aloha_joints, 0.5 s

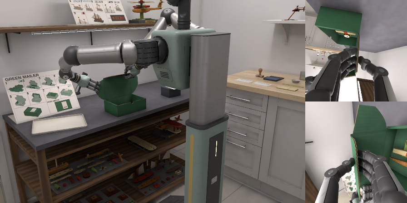R joints 118 3 -128 119 -72 -47 30, 604 -46 1043, 87 0 -49, -49 0 -87, 0, tips 0 -10 144, 23 6 146, 0 6 146, -23 6 146. L joints 87 41 -105 63 -40 58 -44, 649 161 976, -5 -85 -53, 100 0 -9, 0, tips 0 11 145, 23 -4 147, 0 -4 147, -23 -5 145. Torso joints 750. Base. Camera -849 1020 1423, 71 -63 -31, -67 -74 -1
[1.519, 0.708, -1.839, 1.093, -0.705, 1.012, -0.776, 0.00, 0.000, 0.011, 0.145, 0.023, -0.004, 0.147, 0.000, -0.004, 0.147, -0.023, -0.005, 0.145, 2.067, 0.055, -2.229, 2.082, -1.259, -0.821, 0.522, 0.00, 0.000, -0.010, 0.144, 0.023, 0.006, 0.146, 0.000, 0.006, 0.146, -0.023, 0.006, 0.146, 0.750, 0.000, 0.000, 0.000]

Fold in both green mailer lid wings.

[1.519, 0.710, -1.840, 1.094, -0.706, 1.012, -0.777, 0.00, 0.000, -0.001, 0.139, 0.023, 0.003, 0.143, 0.000, 0.004, 0.143, -0.023, -0.002, 0.143, 1.983, -0.039, -2.295, 2.039, -1.361, -0.934, 0.686, 0.00, 0.000, 0.003, 0.138, 0.023, 0.002, 0.144, 0.000, 0.000, 0.144, -0.023, 0.000, 0.144, 0.749, 0.000, 0.000, 0.000]
